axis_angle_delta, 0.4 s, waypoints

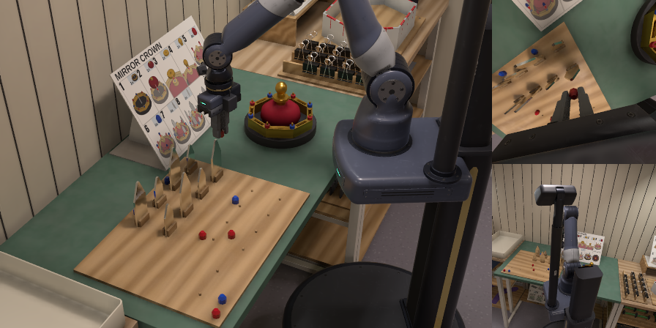R 468 -12 170, 0 0 -100, -68 -73 0, 18. Base. Camera 455 1448 1119, -3 -81 -59, -100 4 -1

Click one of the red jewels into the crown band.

position: -3.4 -11.5 1.9; rotation: 0.00 0.01 -1.00 24.9; gripper: 0.0
base: 0.0 0.0 0.0
